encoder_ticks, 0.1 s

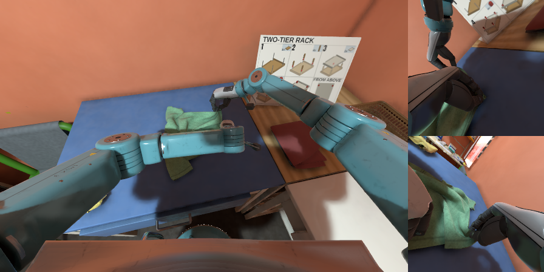R joints 76 17 -74 47 110 -49 -61, 639 -58 838, 7 20 -98, 33 92 21, 0, tips 14 44 122, 22 52 125, 4 52 124. L joints 64 -3 -86 80 12 -84 85, 506 -93 794, 11 0 -99, -99 0 -11, 0, tips 16 -43 122, 22 -54 124, 4 -53 122. Torso joints 271. Base. Head 0 55. Camera 155 0 1315, 57 0 -82, 0 -100 0
2912,2244,1204,2581,3300,1491,1355,0,14,44,122,22,52,125,4,52,124,2776,2011,1064,2959,2181,1092,3018,0,16,-43,122,22,-54,124,4,-53,122,271,0,0,2048,2047,2673

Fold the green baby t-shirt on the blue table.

2912,2244,1205,2580,3300,1491,1353,0,20,72,107,19,31,114,5,42,119,2775,2011,1063,2957,2182,1093,3018,0,19,-68,109,19,-35,115,4,-47,120,271,0,0,2048,2047,2673
